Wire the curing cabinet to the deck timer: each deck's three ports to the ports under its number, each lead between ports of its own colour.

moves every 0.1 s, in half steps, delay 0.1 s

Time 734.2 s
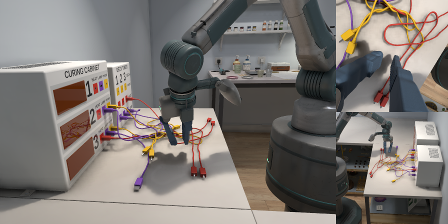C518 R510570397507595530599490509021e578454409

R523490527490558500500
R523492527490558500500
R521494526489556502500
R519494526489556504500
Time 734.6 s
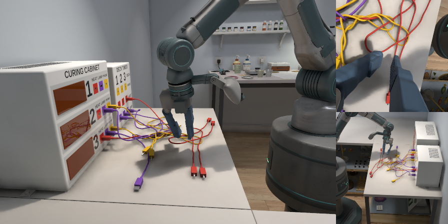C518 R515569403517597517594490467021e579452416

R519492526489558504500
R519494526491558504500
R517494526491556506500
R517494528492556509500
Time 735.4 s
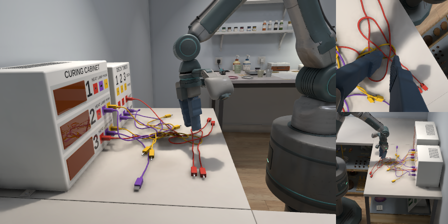C518 R521568414509599492538489408021e589443429

R517494530498556510500
R514496531498556510500
R514496531500556512500
R516496532502558513500
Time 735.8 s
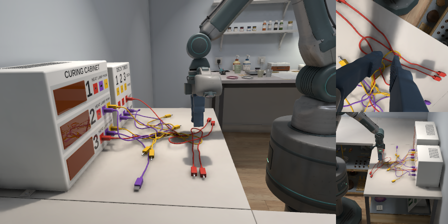C518 R524567421497599489497489401021e597440432

R516496532502558511500
R516496534504556511500
R516496534504556511500
R518496532506558509500
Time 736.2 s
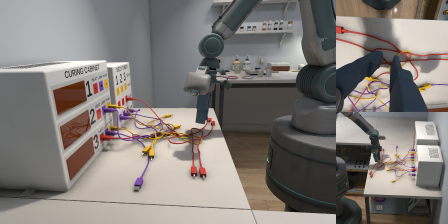C518 R527567427485599495456489411021e605437434

R518496534506558509500
R518496534508556510500
R518498536509558508500
R518498536509558506500
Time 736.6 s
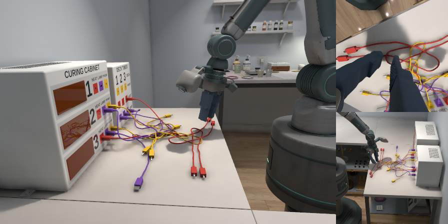C518 R531567435480598508424489436021e610436433

R520500536509558506506
R520500534511558506500
R520500534511558504500
R521500537512558502500
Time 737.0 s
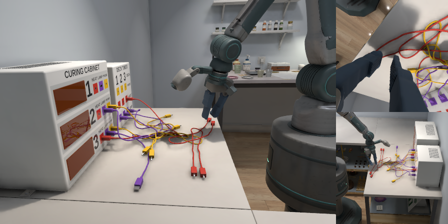C518 R534567442483596523404489473027e610436433

R521500537512558500500
R522502535512556500500
R520508532512550500500
R519516530510542500500
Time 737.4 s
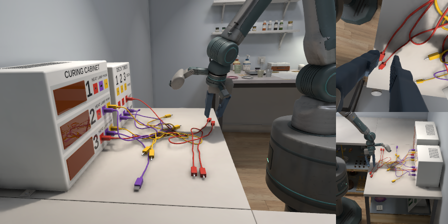C518 R538568450495593535401490513027e605437432

R514520523506530499500
R511522516504516499500
R508518510502508498500
hold
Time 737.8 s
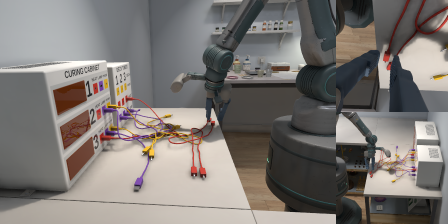C518 R541573454501592539404490527027e599439432

hold
hold
R502506502500496502494
R504512503500494502500
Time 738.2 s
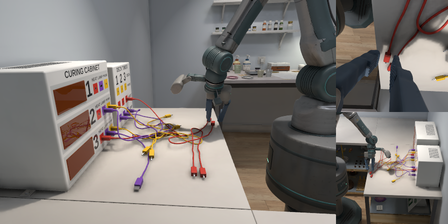C518 R541574454501592539404490527024e598439432

R507516505500496500500
R509516508
R506514509
R504510509
